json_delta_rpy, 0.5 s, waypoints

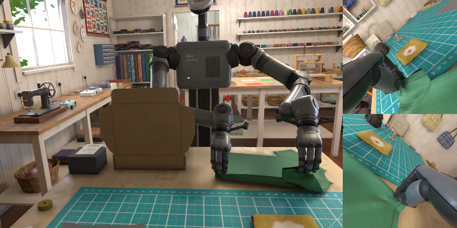R 627 69 42, 22 -4 -98, 96 -18 22, 0, tips 14 44 123, 23 47 124, 6 52 127, -13 48 121. L 705 312 88, 23 -4 -97, -96 17 -23, 0, tips 16 -39 124, 24 -51 125, 6 -51 127, -13 -47 121. Base. Camera 1509 7 470, -96 -13 -24, -12 99 -4

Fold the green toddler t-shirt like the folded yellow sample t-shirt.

{"right": {"position": {"x": -3.7, "y": 1.4, "z": 1.7}, "rotation": {"roll": -0.3, "pitch": -1.0, "yaw": 0.0}, "thumb": {"thumb_x": 8.3, "thumb_y": 34.0, "thumb_z": -19.8}, "index": {"index_x": -1.6, "index_y": -19.2, "index_z": -10.4}, "middle": {"middle_x": 0.0, "middle_y": -15.7, "middle_z": -8.9}, "ring": {"ring_x": -0.5, "ring_y": -0.4, "ring_z": -0.3}}, "left": {"position": {"x": -10.2, "y": 1.5, "z": 5.2}, "rotation": {"roll": -0.7, "pitch": -1.8, "yaw": 0.0}, "thumb": {"thumb_x": 6.5, "thumb_y": -38.8, "thumb_z": -20.7}, "index": {"index_x": -2.1, "index_y": 22.7, "index_z": -11.2}, "middle": {"middle_x": 0.0, "middle_y": 14.9, "middle_z": -8.3}, "ring": {"ring_x": 0.4, "ring_y": -0.8, "ring_z": 0.0}}, "base": {"forward": -0.1, "left": 0.0, "turn_left": 0.0}}
